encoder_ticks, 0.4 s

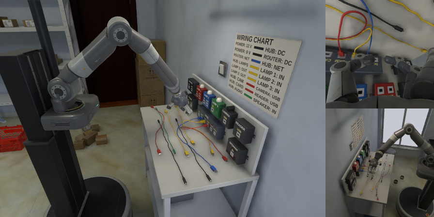R joints 2 44 21 101 -7 12 -107, 708 217 98, 39 30 -87, -48 87 9, 24, tips 0 -25 158, 30 125 157, 0 22 160, -30 125 157. Torso joints 780. Camera 507 -860 671, 4 89 -45, 100 -4 -1
2072,2547,2284,3196,1966,2189,830,24,0,-25,158,30,125,157,0,22,160,-30,125,157,780

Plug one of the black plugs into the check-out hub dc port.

2150,2574,2389,3190,1903,2259,648,24,0,-24,158,30,125,156,0,22,160,-30,125,157,780
